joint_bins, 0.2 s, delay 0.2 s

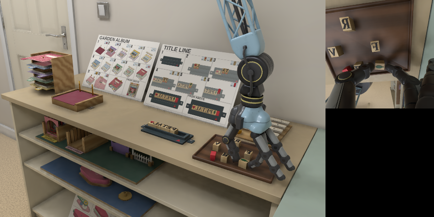R joints 5 87 -21 81 61 24 12, 683 -229 834, 0 0 -100, 24 -97 1, 28, tips 0 -26 176, 30 125 157, 0 25 178, -30 122 160. Torso joints 898. Camera 34 -736 1302, 53 77 -37, 83 -56 2

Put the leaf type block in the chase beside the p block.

128 127 128 129 128 128 127 13 128 130 127 128 127 129 128 124 126 128 127 129 128
